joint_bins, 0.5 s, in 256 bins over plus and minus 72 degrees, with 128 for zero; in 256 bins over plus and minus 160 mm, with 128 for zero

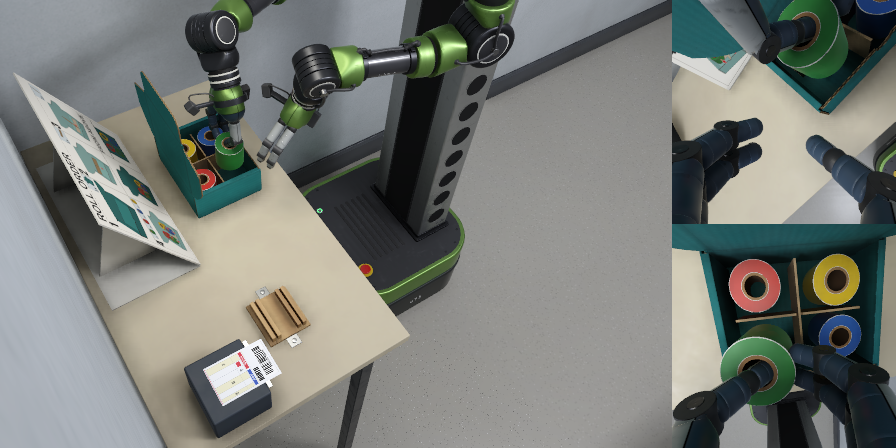R joints -26 14 81 29 -77 112, 522 32 137, 8 -11 -99, 0 -99 11, 10, tips 0 -14 145, 12 13 146, -12 13 146. L joints -10 -11 108 20 -95 39, 465 131 145, 56 0 -83, -70 -55 -47, 36, tips 0 27 145, 12 -26 146, -12 -26 146. Torso joints 829. Base. Camera 879 905 1152, -35 -46 -82, -84 54 6

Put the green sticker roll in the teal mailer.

128 130 108 131 143 119 0 128 128 128 128 128 128 128 128 128 128 128 128 128 128 128 73 128 128 128 128 128 128 128 128 128 128 128 128 128
